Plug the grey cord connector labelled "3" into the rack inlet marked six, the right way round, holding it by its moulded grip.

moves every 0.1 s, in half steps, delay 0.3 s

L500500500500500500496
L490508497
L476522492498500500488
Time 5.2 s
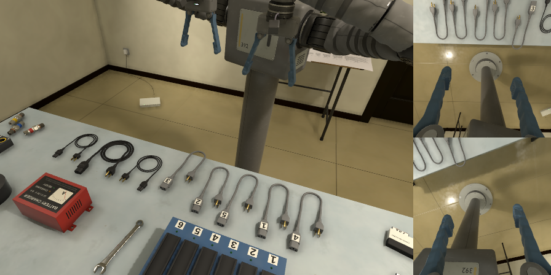C538 R496580480500600500414500551124e434532533 L547581424500600500414500550124e618541390

L453544485496498502500
L429564477496498504492
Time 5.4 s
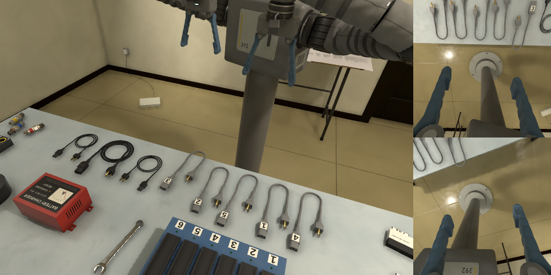C538 R496580480500600500414500550124e434532533 L546581424500600500414500550120e618541390

L412582472494496504500
L398594467494496504491
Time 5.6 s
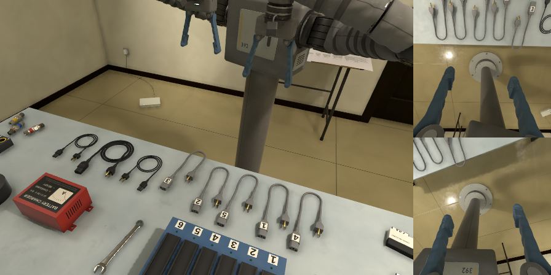C538 R496580480500600500414500551124e434532533 L544584423500600499413500550112e616542389

L392600465492496505500
L388602465492496505492
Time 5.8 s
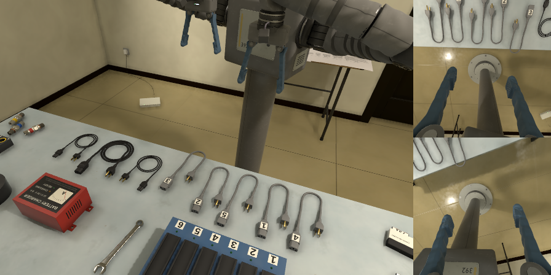C538 R496580480500600500414500550124e434531533 L538589421499600498413500549104e612545388

L388602465492496505500
L388602465492496505491
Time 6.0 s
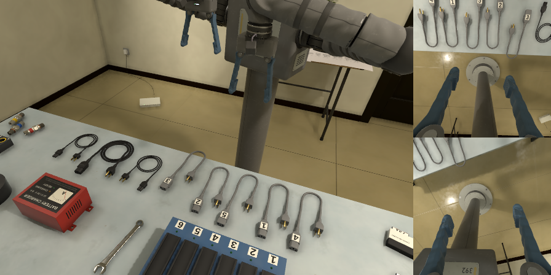C538 R496580480500600500414500550124e434531533 L530597418499600497412501548095e605548387

L386604463491496507500e415560506
L388604463491496507492e417564511
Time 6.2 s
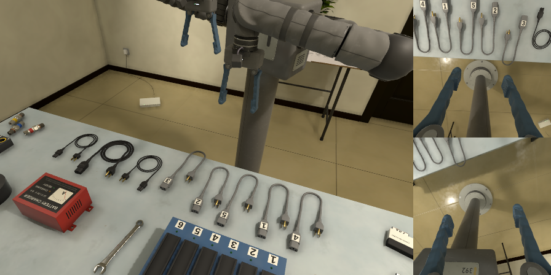C538 R496580480500600500414500550124e434531533 L521604416498600495412501547087e599551387

L386604463491496507500e417564517
L386604464492496505491e414562520
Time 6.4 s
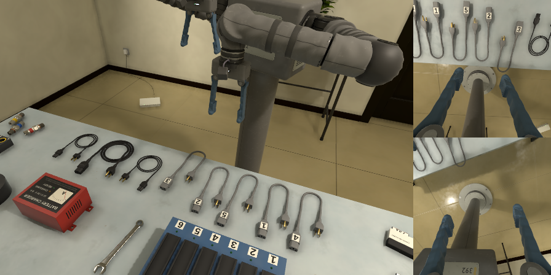C538 R496580480500600500414500550124e434531533 L513612413497600493411501546078e592555388

L386604464490496505500e414560526
L388604465490496505494e414562532
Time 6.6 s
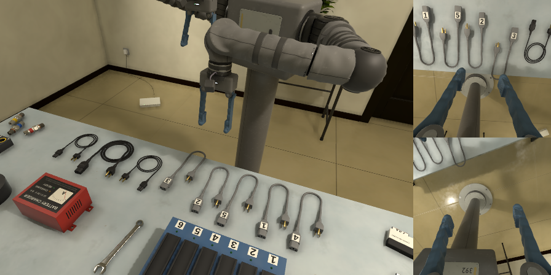C538 R496580480500600500414500550124e434531533 L505620410496600491411501545070e586560389

L392604465492498505500
L398604469492498505496
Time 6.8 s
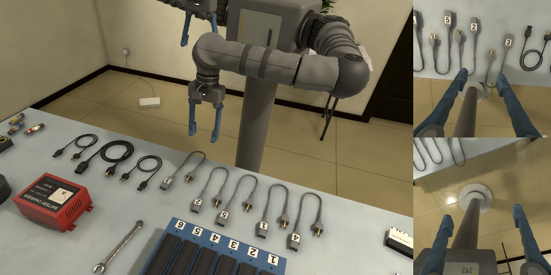C538 R496580480500600500414500550124e434531533 L496628407495599489410501544061e579565390

L411600474494498506500
L429592481
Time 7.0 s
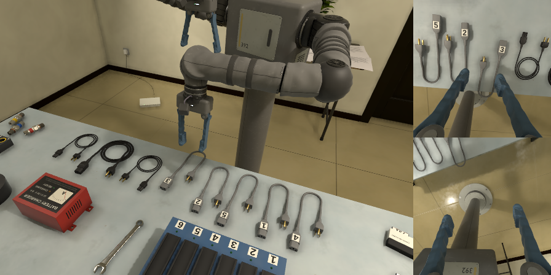C538 R496580480500600500414500550124e434531533 L488635405495599487410501543055e572569393

L447574487
L462556492
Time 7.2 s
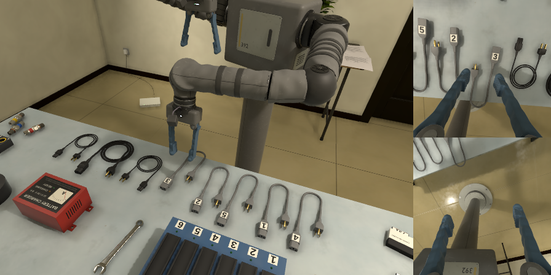C538 R496580480500600500414500550124e434531533 L480643402494599486410501543051e566573396

L476536496
hold
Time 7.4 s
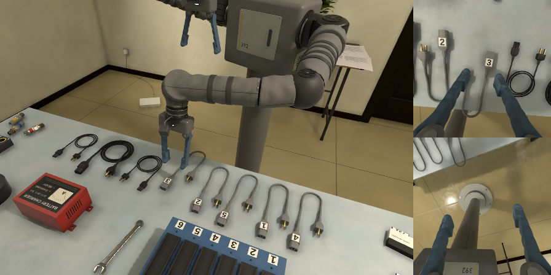C538 R496580480500600500414500551124e434531533 L476650401494599485409501542051e562577399

hold
hold
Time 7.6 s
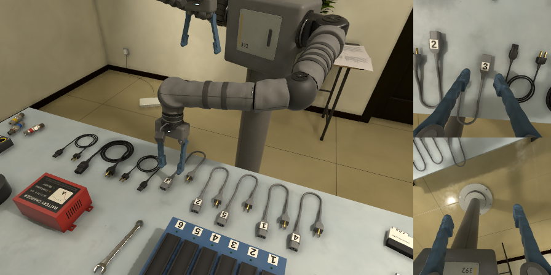C538 R496580480500600500414500550124e434531533 L473653401493599485409501542051e560579400

hold
L500504498500500500493
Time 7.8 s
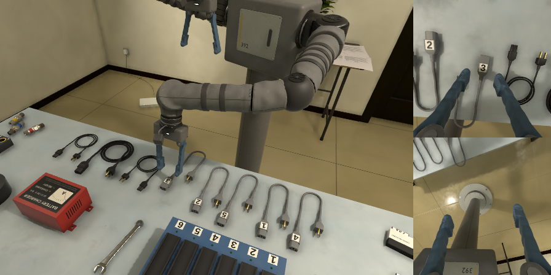C538 R496580480500600500414500550124e434531533 L473654401493599484409500542051e560580401

L500516500
L500532500
L500548502
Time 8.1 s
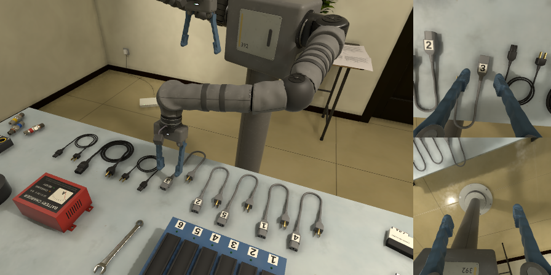C538 R496580480500600500414500550124e434532533 L473654401493598484409500542051e560580401

L500556502500502502500
L500552502
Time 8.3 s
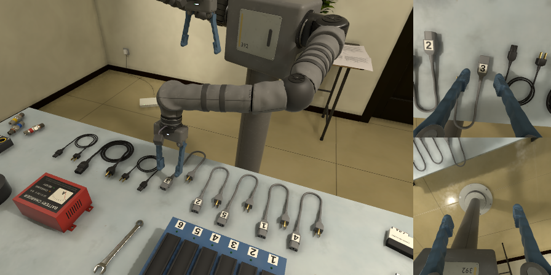C538 R496580480500600500414500550124e434532533 L473655401493599484409500542051e560581401

L500542500e504532506
L500526500
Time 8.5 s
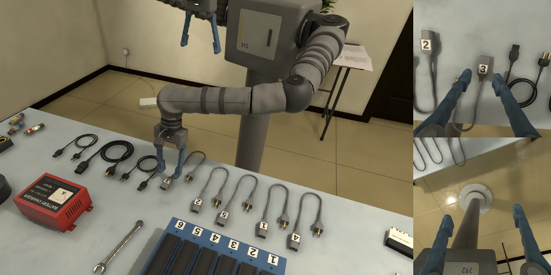C538 R496580480500600500414500551124e434532533 L473659401493599484409500542044e559583402

hold
hold
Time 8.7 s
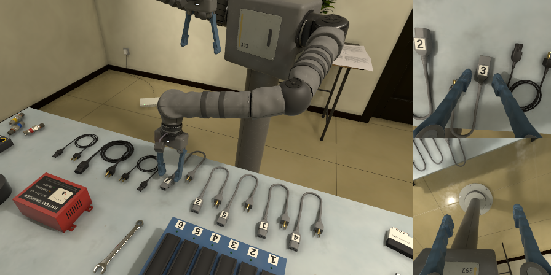C538 R496580480500600500414500550124e434532533 L473663401492599485410500543044e560585402

L500500500500500500496
hold
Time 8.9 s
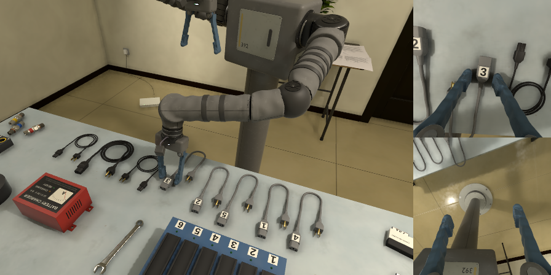C538 R496580480500600500414500550124e434532533 L473665401492598484410500543044e560587403

L500500500500500500460
L500500500500500500460
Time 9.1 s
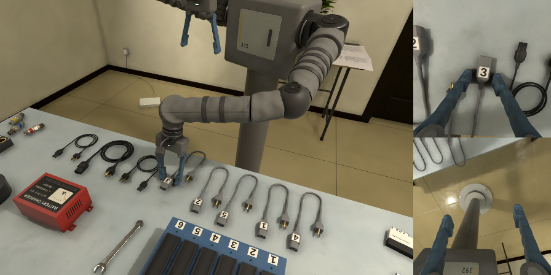C538 R496580480500600500414500550124e434532533 L473666401492598484410500543044e560587403

L500500500500500500460
L500500500500500500475
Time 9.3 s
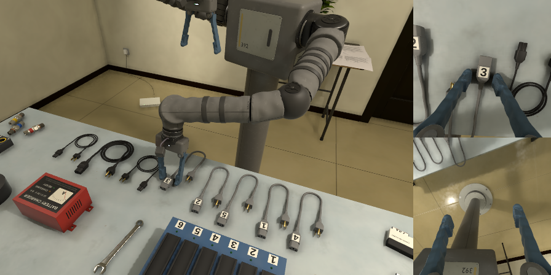C538 R496580480500600500414500550124e434532533 L473666401492598484410500543042e560587403

hold
L500500500
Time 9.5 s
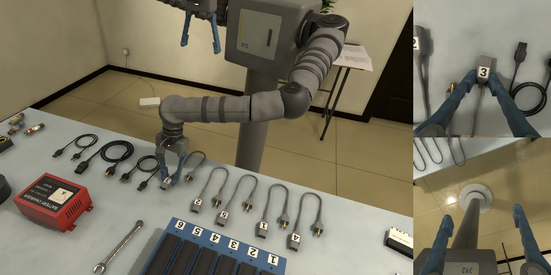C538 R496580480500600500414500550124e434532533 L473666401492598484410500543024e560587403

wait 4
R494502500504506496497 L500480500
R488506501508512495490 L500454500
R478512501515522489500 L500416500
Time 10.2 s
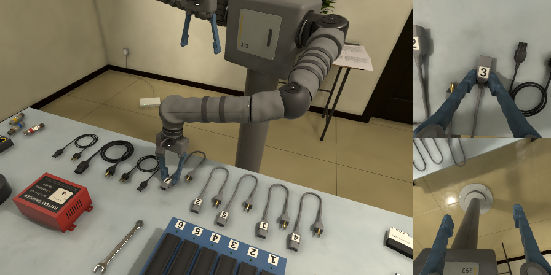C538 R496580480500600500414500550124e434532533 L473666401492598484410500543024e560587403

R472516502519530485487 L500386500
R466518502523536483500 L500362500e501420484
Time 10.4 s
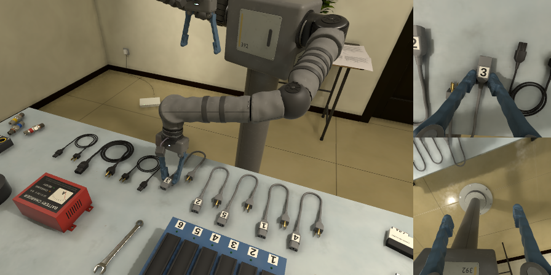C538 R496580480501600501415500552121e434532533 L473663401492598484410499543024e560586402

R464518502525540482493 L500350500e501412486
R464518500527540482500 L504344504500502498500e503408488
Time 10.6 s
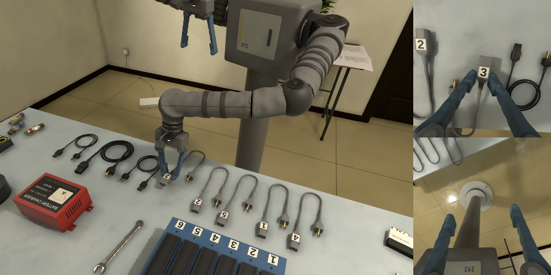C538 R494581480505600506418501558108e433534534 L473656401491598484410499543024e560581401

R464520500527540482493 L507344512500506500500e509406489
R464520500527540482500 L516352527500516504500e525416484
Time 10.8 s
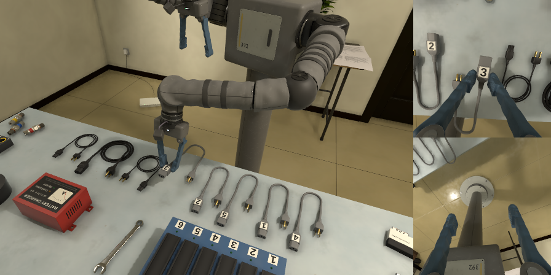C538 R491582480511599511425501566101e432536535 L473645401491598484410499543024e561575399

R464520502527540480493 L527368544499528510500
R464518500527542480500 L538400559499538514500
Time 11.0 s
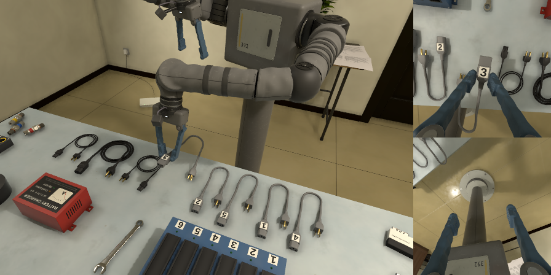C538 R488584480517597517432499574094e431539536 L473633401491598484410499544024e561568398

R462518500527542480493 L545432571499546516500
R464518496527540480500 L549456575499550516500
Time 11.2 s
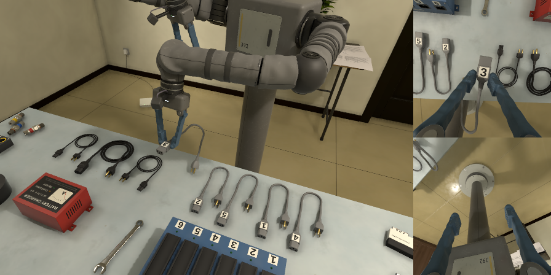C538 R486585480524595522440497580087e430541537 L474622404488598484413497549024e564562397

R466520492527538480493 L549470577499552516500
R471522482526538478500 L551476579499552516500
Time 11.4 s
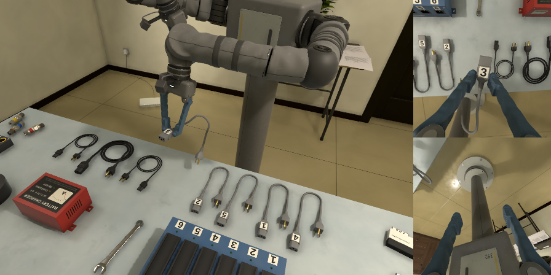C538 R483587480532591525449494586080e429544538 L477615409482597485419494558024e569559394

R476522470524536473494 L551478579499552518500e564520478
R483524455522532467500 L551480579499552518500
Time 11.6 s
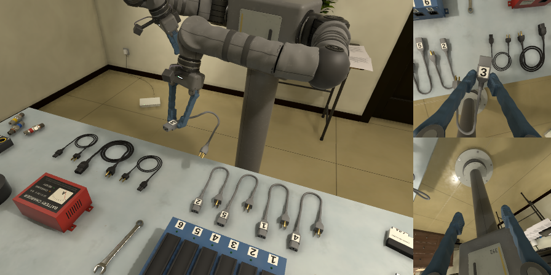C538 R480588480540587528458490590073e428547539 L481613415476596487428491569024e574559392

R490526439520528463494 L551480579499550518500
R499528422519524459500 L549480577499550518500
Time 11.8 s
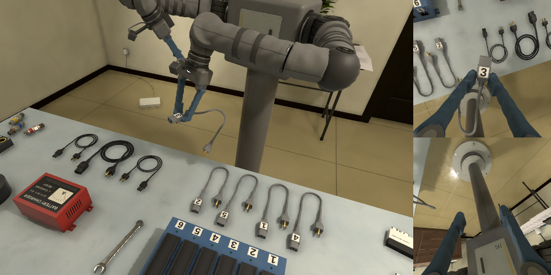C538 R478590478548583530466486593067e428550539 L485611421470595490439489578024e579560391

R506528410515522457495 L547480575499548516500
R513528399513520453500 L542482567501544514500
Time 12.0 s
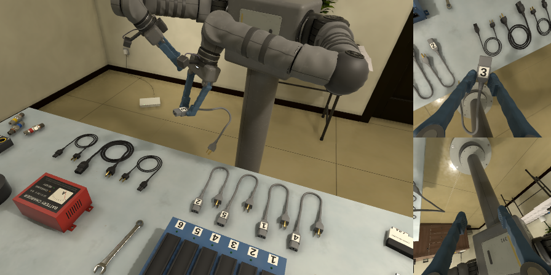C538 R477591474558576530472484595061e428553536 L489609427464593494450486586024e584561389

R517528391509518452495 L536484556501538512500
R521528387509516450500 L527488544501528510500
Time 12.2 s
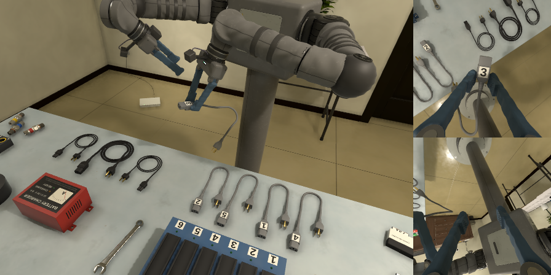C538 R477593468568567530476482595056e429558531 L492608433459591498462485591024e588562388

R521526387507514452497 L520492531499520508500
R521524397505512456500 L513496519500512504500
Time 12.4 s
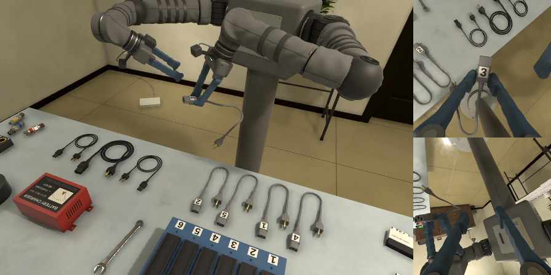C538 R478596460577557528478481596051e431563525 L495607437456590503473484595024e591563388

R518520411504512462500
R514516433502510472500
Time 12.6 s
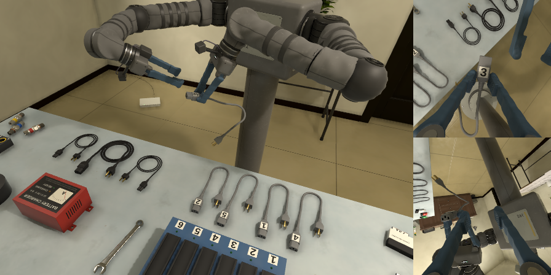C538 R480598451585546527480482596048e434567517 L497606440454589505479483596024e593564387

R509510450501506480500
R506506470501504488500
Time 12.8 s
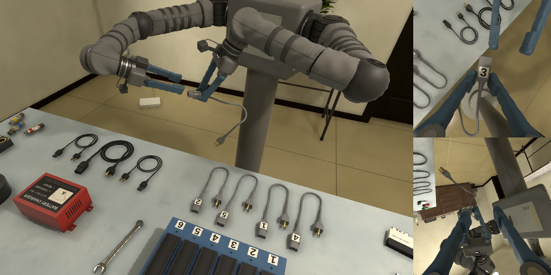C538 R481599444590536525480482596048e439571510 L498606441454588506482483597024e593564387

hold
hold
